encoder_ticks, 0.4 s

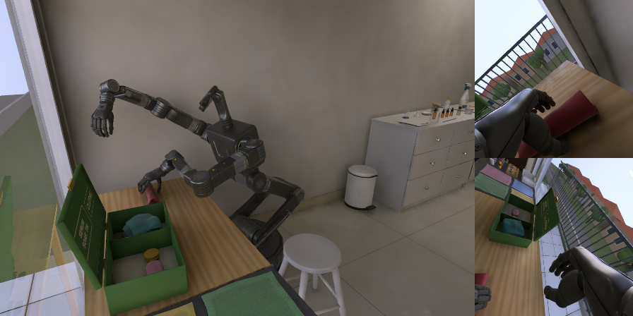R joints 143 13 -108 28 -46 83 151, 694 -134 1073, 0 0 -100, 68 74 0, 28, tips 15 26 124, 21 68 126, 4 68 125, -13 69 122, -28 71 109. L joints 93 5 -85 103 25 -89 80, 544 -119 733, 23 -5 -97, -95 22 -24, 74, tips 15 -2 124, 21 -91 125, 4 -91 125, -12 -91 121, -27 -91 108. Torso joints 98. Base. Camera 978 1249 1419, -56 -75 -35, -80 60 -1
3676,2191,818,2368,1522,2994,3772,28,15,26,124,21,68,126,4,68,125,-13,69,122,-28,71,109,3102,2102,1083,3220,2335,1030,2964,74,15,-2,124,21,-91,125,4,-91,125,-12,-91,121,-27,-91,108,98,0,0,2048

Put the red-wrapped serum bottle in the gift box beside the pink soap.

3676,2191,818,2368,1522,2995,3771,28,15,25,124,21,68,126,4,68,125,-13,69,122,-28,71,109,3097,2103,1079,3217,2328,1036,2965,69,15,-5,124,21,-89,125,4,-90,125,-12,-87,121,-27,-88,109,98,0,0,2048
